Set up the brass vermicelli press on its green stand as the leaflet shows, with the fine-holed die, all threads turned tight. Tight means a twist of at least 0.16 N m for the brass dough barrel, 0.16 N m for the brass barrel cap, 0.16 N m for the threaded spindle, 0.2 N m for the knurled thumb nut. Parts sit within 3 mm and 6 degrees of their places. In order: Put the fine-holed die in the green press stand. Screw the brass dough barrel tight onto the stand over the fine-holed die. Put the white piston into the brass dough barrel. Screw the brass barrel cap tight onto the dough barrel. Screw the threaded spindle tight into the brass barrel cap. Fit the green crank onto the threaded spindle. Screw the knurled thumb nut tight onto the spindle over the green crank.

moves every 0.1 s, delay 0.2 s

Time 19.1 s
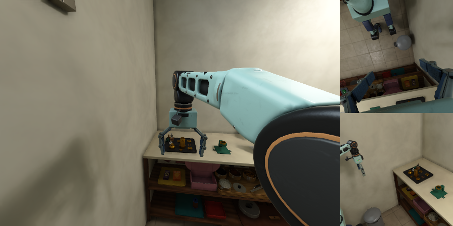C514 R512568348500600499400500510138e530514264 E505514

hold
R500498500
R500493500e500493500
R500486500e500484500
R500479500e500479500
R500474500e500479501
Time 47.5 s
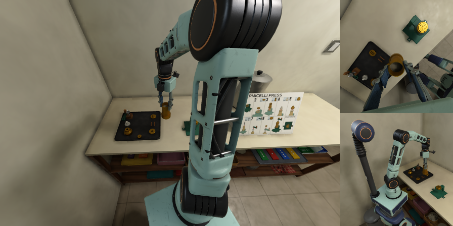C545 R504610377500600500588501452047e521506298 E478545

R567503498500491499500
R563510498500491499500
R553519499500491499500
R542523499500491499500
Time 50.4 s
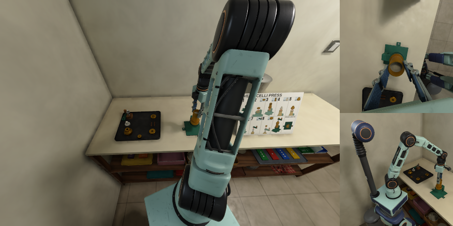C545 R544630379501600500512500401047e529510307 E478545

R500499500500555500500
R500499500500555500500
R500499500500555500500
R500499500500554500500
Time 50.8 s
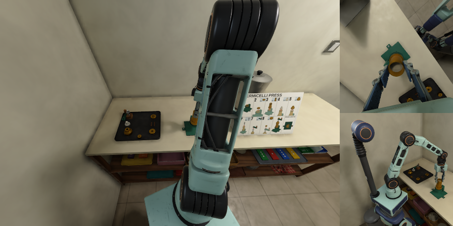C545 R544630379501600500435500424047e525511308 E478545

R500499500501555501500
R500499500501555501500
R500499500500556501500
R499499500499555501500
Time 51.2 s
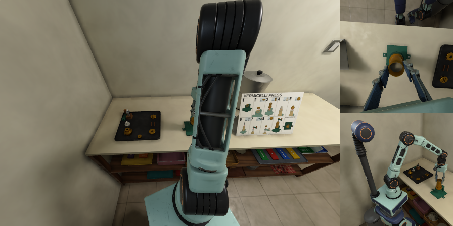C545 R544630379501600500400501495047e521511309 E478545

R499499499500555501500
R499499499500555501500e486503503
R499499499500555501500
R499500499500555501500
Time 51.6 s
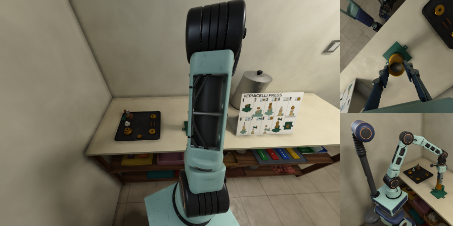C545 R544630379500600499422501563047e516512311 E478545

R499500499500554501500
R499500499500555501500
R499500499501555501500
R498500500501555500500
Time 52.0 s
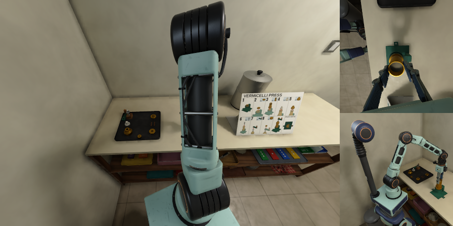C545 R545630379499600499493501600047e511513312 E478545

R498500500500555500500
R498500500500555501500
R498500500500555501500
R498500500500555501500
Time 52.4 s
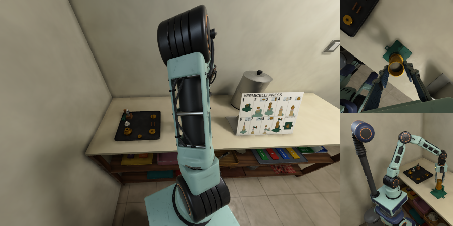C545 R545630379500600500569500572047e505515314 E478545

R498500500500555501500
R499500500500555501500
R499500500500553501500
R499501500499543501500e479514509
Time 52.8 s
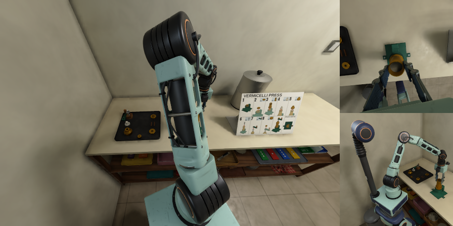C545 R544630379500600501599500487047e497518316 E478545

R499501500499531501500e476517511
R499501500500517500500
R499501500500506500500
hold
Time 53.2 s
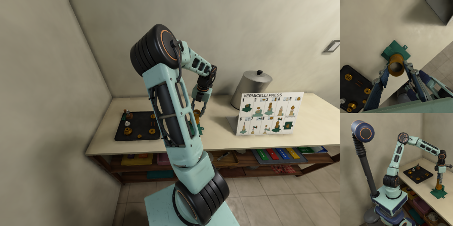C545 R545630379500600501582501443047e489524319 E478545

hold
R499502500500500500515
hold
hold
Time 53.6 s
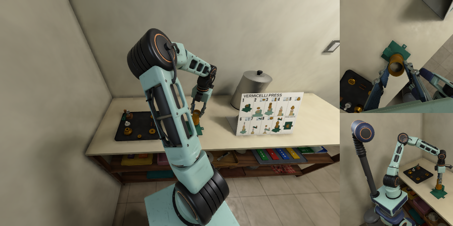C545 R544630379500600501581501441047e489524320 E478545

hold
hold
hold
R500500500500493500500
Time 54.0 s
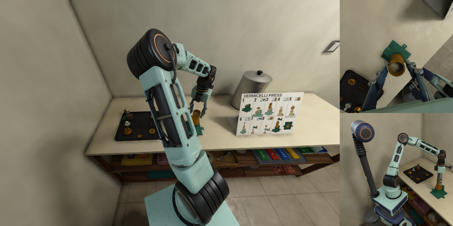C545 R544630379500600501581501441062e489524320 E478545

R500500500500482500500
R500500500500468500500
R500500500500455499500
R500499500500448499500
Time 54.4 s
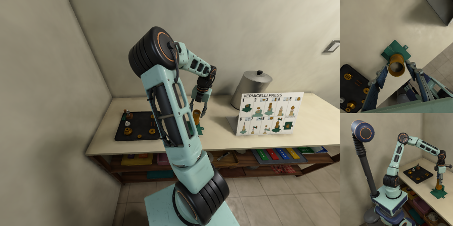C545 R544631379500600501594501465062e492522319 E478545

R500499500500445500500
R501499500500445500500
R500500500500445499500
R500500500500446499500
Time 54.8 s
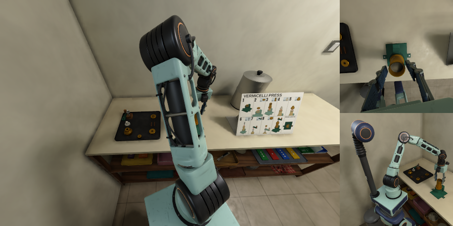C545 R544630379500600500585500552062e500517316 E478545

R500500500500446500500
R501499500500446500500
R500500500500445499500
R500500500500444499500
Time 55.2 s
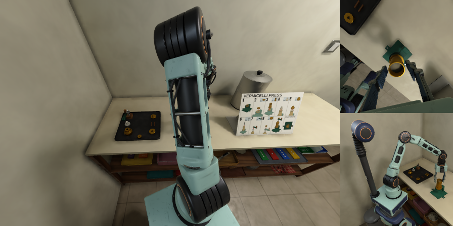C545 R544630379500600500531500595062e507514313 E478545

R500500500500446500500
R500499500500446500500
R500499500500445499500
R500500500500445499500
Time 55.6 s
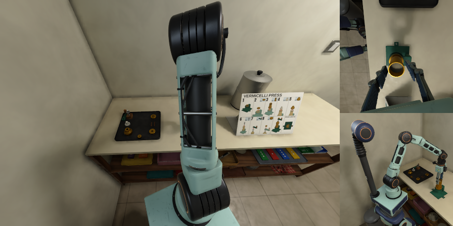C545 R544630379500600500442500581062e513513312 E478545

R500500500500445500500
R501500500500446500500
R500500500500445500500
R500500500500445500500
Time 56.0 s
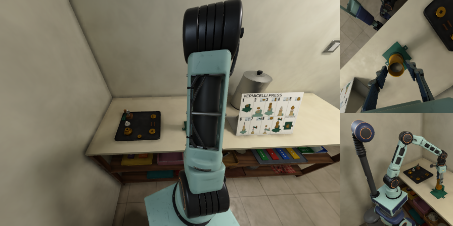C545 R544630379500600500403500523062e519511310 E478545

R500500500500445499500
R500500500500445499500
R500500500500445500500
R500500500500444500500
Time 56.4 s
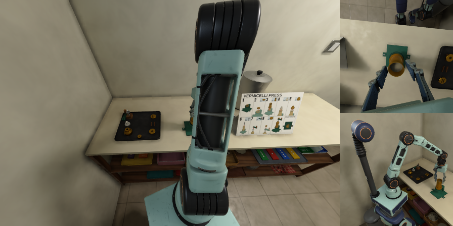C545 R544630379500600500423500436062e523511309 E478545

R500500500500445499500
R500500499500446499500
R500500499500445499500
R500500500500445500500
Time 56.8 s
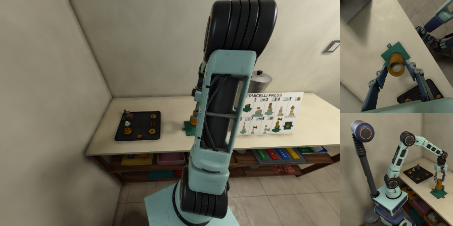C545 R544630379500600500485500401062e528511308 E478545

R500500500499445500500
R501500500499445499500
R500500500500445499500
R500500500500451500500e505501498
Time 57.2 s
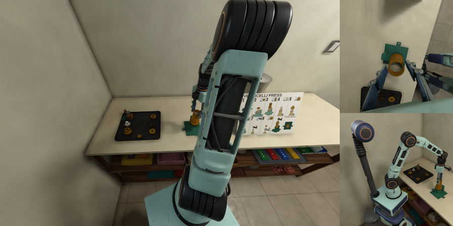C545 R544630379500600500562500422062e532511307 E478545

R500500500500462500500
R500500500500475500473
R500500500500489500500
hold
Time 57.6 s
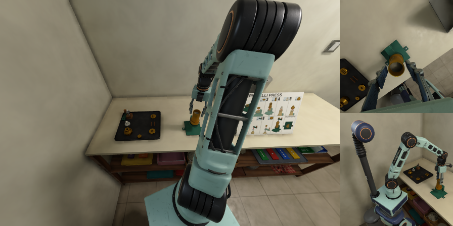C545 R544630379500600500595500469061e534511306 E478545

hold
hold
hold
R500500500500506500500
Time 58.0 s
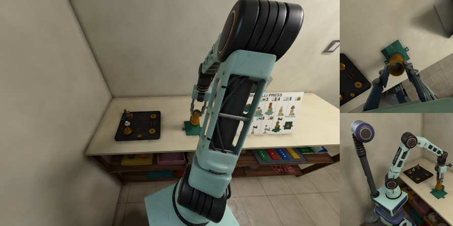C545 R544630379500600500596500472047e534511306 E478545

R500500500500518500500
R500500500500532500500
R500500500500545500500
R500500500501552501500
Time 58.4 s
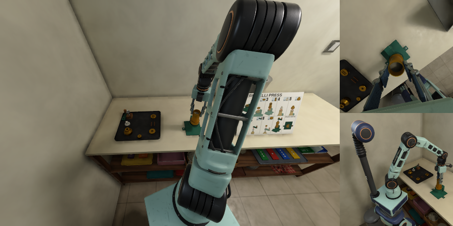C545 R544630379500600500585500448047e533511307 E478545

R500500500501555501500
R500501500500556501500
R500501500500555501500
R500501500500555500500
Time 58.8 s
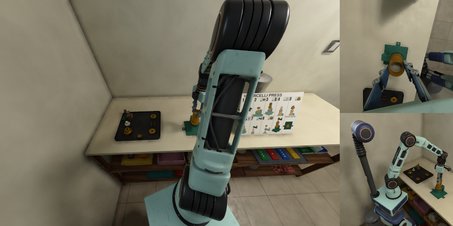C545 R544630379500600500521500402047e529511307 E478545

R500501500500555500500
R500501500500556500500
R500501500500555501500
R500501500500555501500
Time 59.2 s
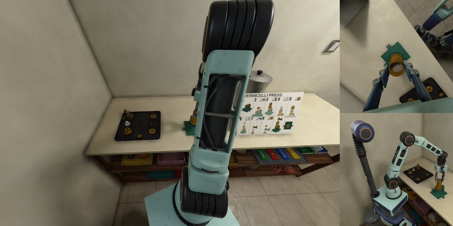C545 R544630379500600500442500419047e525511308 E478545

R500501500500555501500
R499501500500555501500
R499501500500555501500
R499501500500556501500
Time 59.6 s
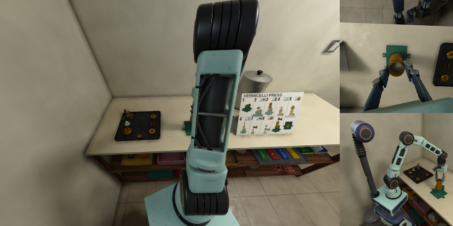C545 R544630379500600500401500487047e520511309 E478545

R499501500500555501500e486503505
R499501500500555501500
R499501500500555501500
R499501500500555502500
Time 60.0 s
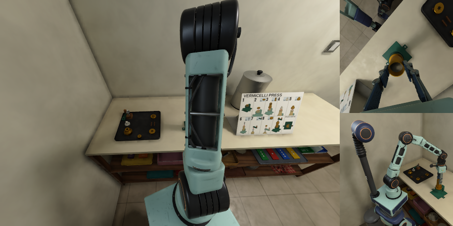C545 R544630379501600500424501565047e515512311 E478545

R499501500500555502500
R499501500501555501500
R499501500501555500500
R499501500500555500500
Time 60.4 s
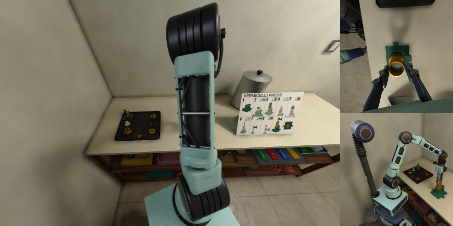C545 R544630379500600500507500600047e509514313 E478545

R499501500500555501500
R499501500500555501500
R499501500500555500500e480509507
R499501500500555500500
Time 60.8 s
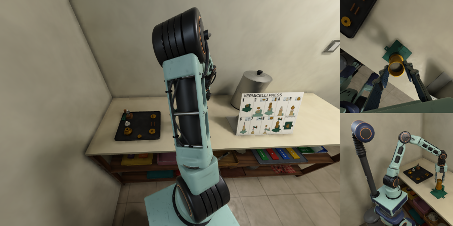C545 R544630379500600500578500563047e503516315 E478545

R499502500500555501500
R499502500500556501500
R499502500499556501500
R499502500499549501500
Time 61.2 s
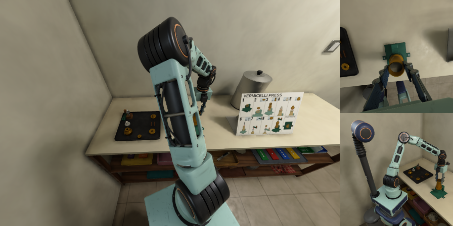C545 R545630379500600501600500495047e494520318 E478545

R499502500500538501500e483514508
R499502500500525500500
R499501500500511500500
hold
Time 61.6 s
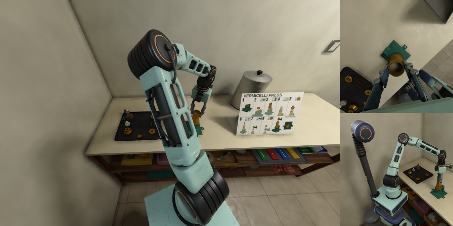C545 R545630379500600500581500441047e488526321 E478545

hold
R499501500499500500515
hold
hold
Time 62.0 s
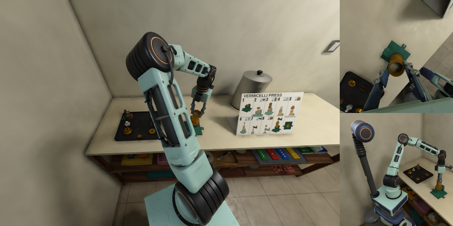C545 R544631379501600500579500439047e487526321 E478545

hold
R501500500500497500500
R500501500500487500500
R500500500500475500500e507494497
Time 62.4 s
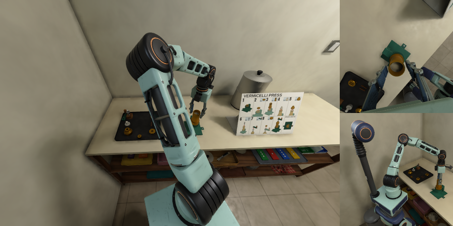C545 R544631379501600500580499440062e487526321 E478545

R500500499500461500500
R500500500500449500500
R501500500500444500500
R501499500501444500500
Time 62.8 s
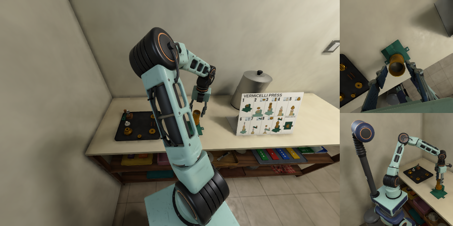C545 R544631379500600499600500491062e493522319 E478545

R500499500501443500500
R500500500500443499500
R500500501500444499500
R500500500500445500500
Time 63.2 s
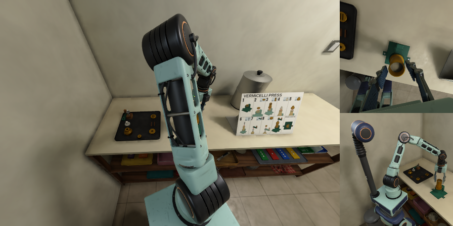C545 R544631379500600500572500569062e501517316 E478545

R500500500500443500500
R500500500500444500500
R500499500500444499500
R500499500500444499500
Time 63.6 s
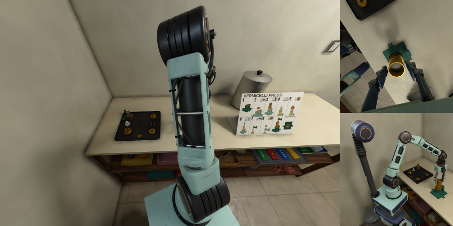C545 R544631379500600500486500599062e509514313 E478545

R500500500500444500500
R500500500500443500500
R500500500500443499500
R500500500500443499500
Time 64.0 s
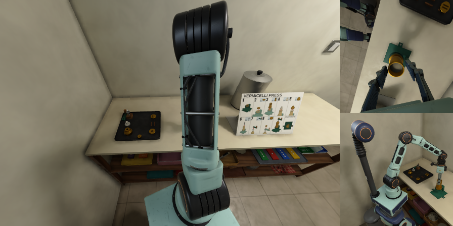C545 R544631379500600500423500564062e515512311 E478545

R500500500500444500500
R501500500500444500500
R500500500500444499500
R500500500500443499500
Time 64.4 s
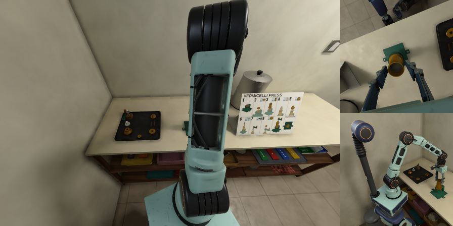C545 R544631379500600500403500475062e520511310 E478545

R500500500499443499500
R500500500499443499500
R500500500500443500500
R500500499500443500500
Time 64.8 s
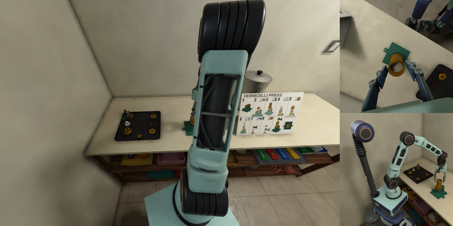C545 R544631379501600500446500416062e525511309 E478545

R501500499500444500500
R500500500500444500500
R500500500500443499500e506500499
R500500500500445499500
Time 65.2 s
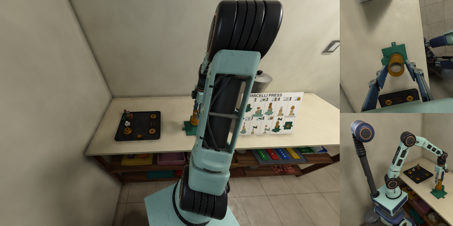C545 R544631379500600500537500407062e530511308 E478545

R499500500500455500500
R501500500500467500473
R500500500500482500500
hold
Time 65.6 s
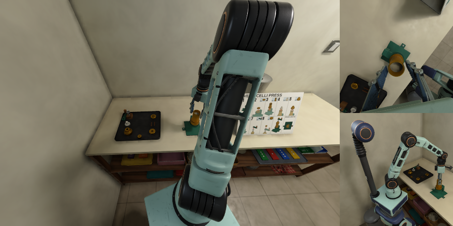C545 R544631379500600500581500442059e532511307 E478545

hold
R500500500500500500500
hold
R500500500500502500500
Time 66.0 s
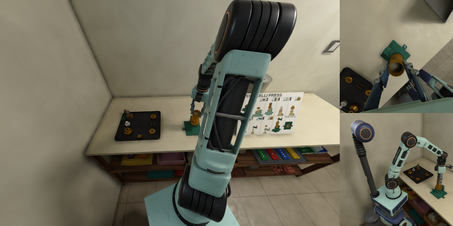C545 R544631379500600500585500447047e532511307 E478545

R500500500500513500500
R500500500500526500500
R500500500500540500500
R500500500500551500500
R500500500500557501500
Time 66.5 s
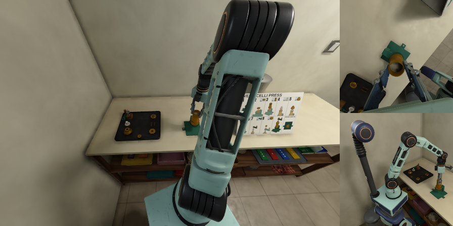C545 R544631379500600500567500426047e531511307 E478545

R500500500501557501500
R500501500501558500500
R500501500500558500500
R500501500500558501500
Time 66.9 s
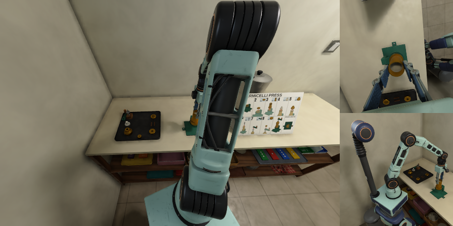C545 R544631379500600500490500401047e526511309 E478545

R500501500501557501500
R500501500500558500500
R500501500500558500500
R500501500500557501500
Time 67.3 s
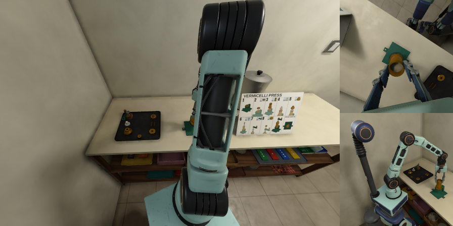C545 R544631379500600500417500444047e522511310 E478545

R500501500500557501500
R499501500500557501500e485503504
R499501500500558501500
R499501500500558501500
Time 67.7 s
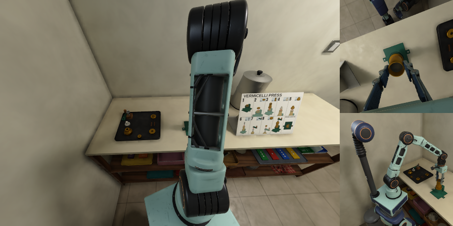C545 R544631379500600500403500526047e516512311 E478545

R499501500500557501500
R499501500500557501500
R499501500500557501500
R499501500500558501500
